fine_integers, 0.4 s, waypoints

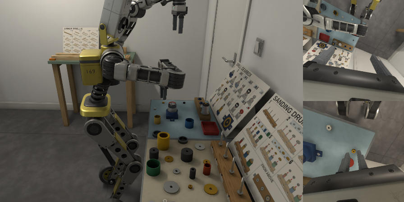R 342 -12 44, 0 0 -100, -33 95 0, 22. L 401 -47 452, 0 0 -100, 0 100 0, 110. Base. Camera 83 -1243 613, 13 89 -43, 99 -15 0
34181,-1174,4423,5204,-30979,-42,2230,40115,-4700,45218,-10,31404,-16,11000,0,0,0

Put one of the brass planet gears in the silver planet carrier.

34192,-1177,1372,5154,-30946,26,2231,40104,-4610,45197,-11,31404,-17,11000,-43,-2,5
